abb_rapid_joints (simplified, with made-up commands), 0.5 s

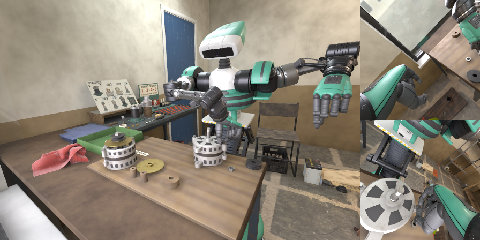R joints 92 -8 -86 56 119 -96 -98, 408 144 99, 1 1 -100, -96 29 -1, 0, tips 18 35 106, 21 57 108, 7 44 67, -10 42 59, -21 40 54. L joints 63 116 -47 123 108 -53 0, 399 417 221, 0 1 -100, -98 21 0, 19, tips 15 -23 124, 15 -71 125, 6 -44 74, -10 -40 66, -21 -39 60. Torso joints 227. Base. Camera 1018 360 371, -79 -56 -25, -57 82 -5
T_ROB_R: MoveAbsJ [92.5,-7.6,-86.2,55.6,119.0,-96.0,-98.3], v10, fine, tool0;
T_ROB_R: g_MoveTo 0.4;
T_ROB_R: Set_thumb [17.9,35.0,106.0];
T_ROB_R: Set_index [20.9,56.9,108.3];
T_ROB_R: Set_middle [6.8,43.9,66.9];
T_ROB_R: Set_ring [-9.8,41.5,59.3];
T_ROB_R: Set_little [-21.3,40.4,53.6];
T_ROB_L: MoveAbsJ [62.6,116.5,-46.7,122.6,107.7,-53.4,0.2], v10, fine, tool0;
T_ROB_L: g_MoveTo 18.9;
T_ROB_L: Set_thumb [15.1,-23.2,124.0];
T_ROB_L: Set_index [15.2,-70.6,125.4];
T_ROB_L: Set_middle [5.9,-43.6,74.0];
T_ROB_L: Set_ring [-9.9,-39.6,66.0];
T_ROB_L: Set_little [-20.9,-38.7,59.9];
Set_torso [226.5];
Set_base [0.0,0.0,0.0];

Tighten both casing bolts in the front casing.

T_ROB_R: MoveAbsJ [92.4,-7.7,-86.3,55.4,119.0,-96.1,-98.5], v10, fine, tool0;
T_ROB_R: g_MoveTo 0.5;
T_ROB_R: Set_thumb [19.9,50.0,98.0];
T_ROB_R: Set_index [22.0,41.9,98.3];
T_ROB_R: Set_middle [6.8,44.9,65.1];
T_ROB_R: Set_ring [-9.8,42.5,58.4];
T_ROB_R: Set_little [-21.1,41.4,52.3];
T_ROB_L: MoveAbsJ [62.5,116.4,-46.7,122.5,107.7,-53.5,0.2], v10, fine, tool0;
T_ROB_L: g_MoveTo 19.2;
T_ROB_L: Set_thumb [14.9,-22.8,124.3];
T_ROB_L: Set_index [15.0,-70.8,125.3];
T_ROB_L: Set_middle [5.8,-43.5,73.9];
T_ROB_L: Set_ring [-10.0,-40.0,65.4];
T_ROB_L: Set_little [-20.6,-38.6,59.8];
Set_base [0.0,0.1,0.0];
